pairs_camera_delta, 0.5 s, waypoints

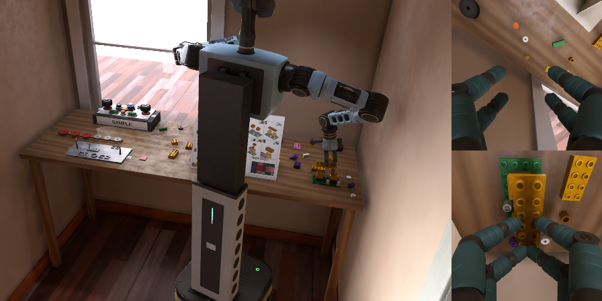R 487 55 1936, 15 87 47, 17 -49 85, 13, tips 19 -13 130, 19 17 131, -19 6 127, -19 -5 127. L 79 -345 2143, -5 86 51, -92 16 -37, 47, tips 19 31 131, 19 -32 131, -19 -31 131, -19 31 131. Base. Camera 1904, 5 -86 -50

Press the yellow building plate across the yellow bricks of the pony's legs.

R: position x=+6 y=+27 z=+1 rotation rx=-0.1 ry=+1.3 rz=+0.8 grip=-13 thumb thumb_x=+0 thumb_y=+12 thumb_z=-5 index index_x=+0 index_y=-20 index_z=-9 middle middle_x=+0 middle_y=-8 middle_z=-4 ring ring_x=+0 ring_y=+8 ring_z=-4 | L: position x=+0 y=+0 z=+1 grip=+1 thumb thumb_x=+0 thumb_y=-1 thumb_z=+0 index index_x=+0 index_y=-1 index_z=+0 middle middle_x=+0 middle_y=+0 middle_z=+0 ring ring_x=+0 ring_y=+0 ring_z=+0 | base forward=+0 left=+0 turn_left=+0.0
